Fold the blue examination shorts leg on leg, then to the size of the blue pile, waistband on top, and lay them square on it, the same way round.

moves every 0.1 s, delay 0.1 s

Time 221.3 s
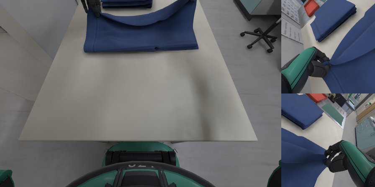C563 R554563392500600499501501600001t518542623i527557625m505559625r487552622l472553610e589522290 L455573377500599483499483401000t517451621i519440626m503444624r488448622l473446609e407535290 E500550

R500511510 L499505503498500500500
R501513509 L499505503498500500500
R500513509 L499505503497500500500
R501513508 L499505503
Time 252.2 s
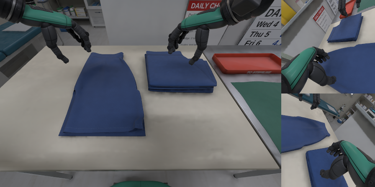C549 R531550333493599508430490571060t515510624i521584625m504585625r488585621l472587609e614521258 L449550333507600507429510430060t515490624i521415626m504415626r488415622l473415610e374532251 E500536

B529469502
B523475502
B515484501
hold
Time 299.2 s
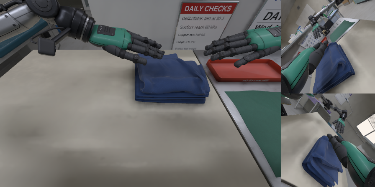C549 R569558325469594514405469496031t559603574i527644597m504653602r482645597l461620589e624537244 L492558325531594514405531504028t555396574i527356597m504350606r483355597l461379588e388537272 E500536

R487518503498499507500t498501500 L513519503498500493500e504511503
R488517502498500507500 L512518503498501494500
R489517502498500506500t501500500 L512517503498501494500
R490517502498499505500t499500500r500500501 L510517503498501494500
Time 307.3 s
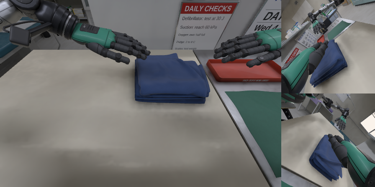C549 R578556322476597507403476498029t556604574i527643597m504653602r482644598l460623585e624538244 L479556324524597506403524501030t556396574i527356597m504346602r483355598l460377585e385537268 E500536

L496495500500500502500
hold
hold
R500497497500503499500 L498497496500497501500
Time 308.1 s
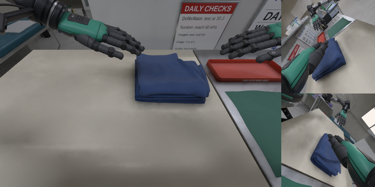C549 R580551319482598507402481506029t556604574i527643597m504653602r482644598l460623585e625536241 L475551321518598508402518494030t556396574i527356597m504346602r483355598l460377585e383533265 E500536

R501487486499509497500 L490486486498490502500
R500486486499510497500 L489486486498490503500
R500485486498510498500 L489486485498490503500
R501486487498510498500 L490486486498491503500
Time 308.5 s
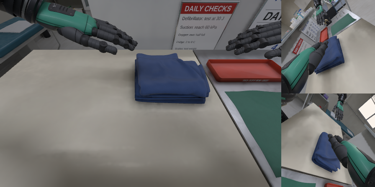C549 R581546313487599508403486520029t556604574i527643597m504653602r482644598l460623585e627532234 L470546315513599508403515479030t556396574i527356597m504346602r483355598l460377585e379530259 E500536

R501488488498509498500 L491487488498491502500
R501490490499507498500 L493490490499493502500
R501492492499505498500 L494492492499495502500
R500495496499503499500 L497495496499497501500
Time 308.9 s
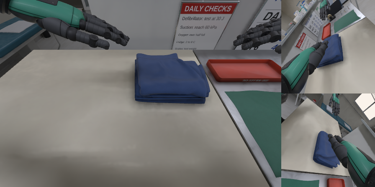C549 R581541308491599507406489531029t556604574i527643597m504653602r482644598l460623585e627530228 L467541311509599508406511468030t556396574i527356597m504346602r483355598l460377585e377528254 E500536

hold
L500500500
hold
hold
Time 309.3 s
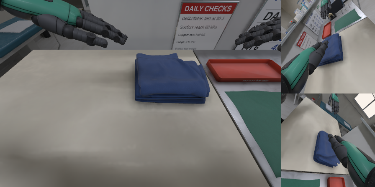C549 R581540308492599507406490533029t556604574i527643597m504653602r482644598l460623585e627530227 L466540310509599507406510466030t556396574i527356597m504346602r483355598l460377585e377528253 E500536

Lt511507505i499505506m500503503
Lt523532520i497516515m500512511r501505506l501501502
Lt514563539i496524521m500529520r502517515l504506508
Lt481586546i495531521m500534519r503524518l508512513
Lt442588531m500531512r504530517l509514514
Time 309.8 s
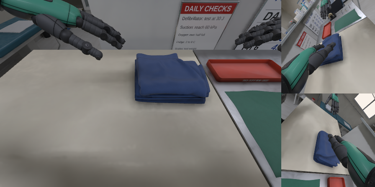C549 R581540308491599507406490533029t556604574i527643597m504653602r482644598l460623585e627530227 L466540310509599507406510466044t576423592i524370610m504359613r484361604l461378587e377528253 E500536

Lt449559513i498515507m500518505l507510508
Lt464532499m500511501r502514505l504505504
Lm500506501l502503502
Lt493504498r500503501l501503502
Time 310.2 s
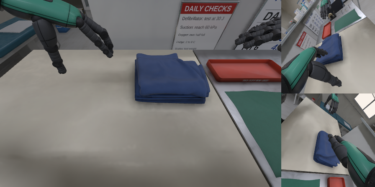C549 R581540308491599507406490533029t556604574i527643597m504653602r482644598l460623585e627530227 L466540310509599507406510466096t522508624i521394624m504390625r487390620l470392600e377528253 E500536

Ll501503502
Lt498500500l501502501
hold
Rt503498501i499498502 Ll501500500
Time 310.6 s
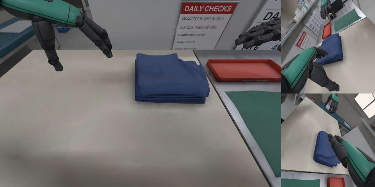C549 R581540308491599507406490533029t556604574i527643597m504653602r482644598l460623585e627530227 L466540310509599507406510466096t516512623i521394624m504394626r488393621l471395602e377528253 E500536

Rt519481512i498491511m500494506r500498502 Ll500501501
Rt521452530i496479519m500479516r502489510l502497504
Rt500424545i495470523m500465520r503479517l505491510 Ll500499500
Rt457409540i496471518m500464516r504475517l509485515 Ll500499499
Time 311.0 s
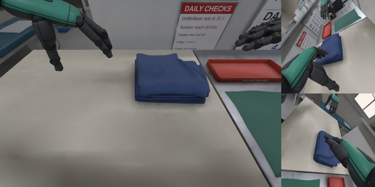C549 R581540308491599507406490533038t572587585i525635606m504646609r483641601l461623586e627530227 L466540310509599507406510466096t515512623i521394624m504394626r488393621l472397603e377528253 E500536

Rt442427522i498483508m500476508r503474514l510485513
Rt457459506m500486503
Rt481480497r501489504l503495504
Rt493491498
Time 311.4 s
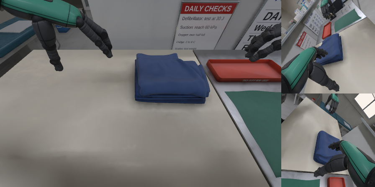C549 R581540308491599507406490533096t525496625i521606624m504610625r487611620l471606601e627530227 L466540310509599507406510466096t515512623i521394624m504394626r488393621l473399604e377528253 E500536

Rt494495498
hold
hold
hold
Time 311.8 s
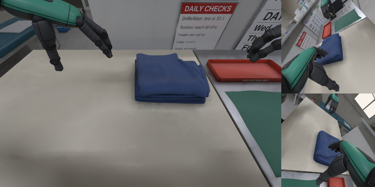C549 R581540308491599507406490533096t516487623i521606624m504607625r487607621l472603603e627530227 L466540310509599507406510466096t515512623i521394624m504394626r488393621l473399604e377528253 E500536

hold
hold
hold
hold
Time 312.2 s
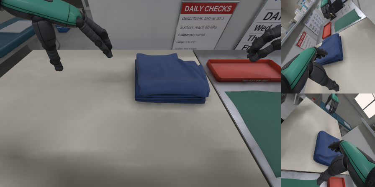C549 R581540308491599507406490533096t516488623i521606624m504607625r487607621l472603603e627530227 L466540310509599507406510466096t515512623i521394624m504394626r488393621l473399604e377528253 E500536

hold
hold
hold
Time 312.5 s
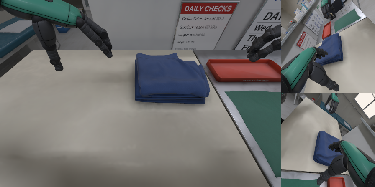C549 R581540308491599507406490533096t516488623i521606624m504607625r487607621l472603603e627530227 L466540310509599507406510466096t515512623i521394624m504394626r488393621l473399604e377528253 E500536

hold
hold
hold
hold
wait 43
done
